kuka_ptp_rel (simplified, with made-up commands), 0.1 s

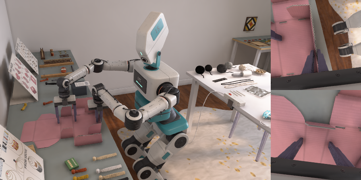R joints 96 11 -105 48 -69 78 -48, 614 -83 16, 2 14 -99, -99 12 0, 95. L joints 85 26 -79 101 92 -87 -22, 427 21 46, -3 -23 -97, -99 11 0, 12. Torso joints 195. Base. Camera 717 1238 907, -36 -81 -46, -92 38 4

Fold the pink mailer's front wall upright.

R: PTP_REL {A1 0.06, A2 -0.02, A3 0.01, A4 0.02, A5 0.01, A6 0.05, A7 0.04}
R: GRIP(95.5)
L: PTP_REL {A1 0.15, A2 0.28, A3 -0.47, A4 0.09, A5 0.29, A6 0.64, A7 -0.15}
L: GRIP(0.4)
